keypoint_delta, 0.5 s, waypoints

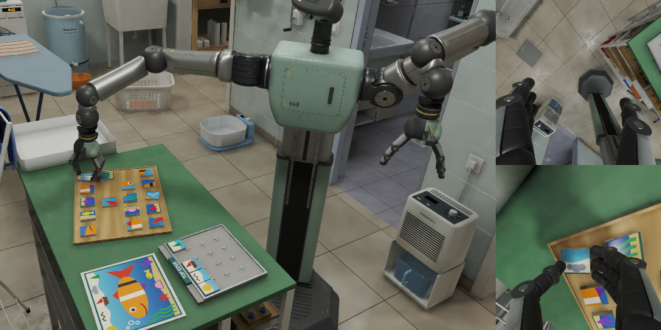R -533 967 1508, -12 99 2, 99 12 0, 39, tips 0 -29 145, 23 28 147, 0 28 147, -23 28 146. L 491 621 1106, 0 100 0, -98 0 20, 126, tips 0 76 145, 23 -74 147, 0 -74 147, -23 -74 147. Base. Camera 1003, 4 51 86, 100 -7 0

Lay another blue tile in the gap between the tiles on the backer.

R500507500509502500490500500t500505500i500495500m500495500r500495500 L500500500500500501500500501 B500500500
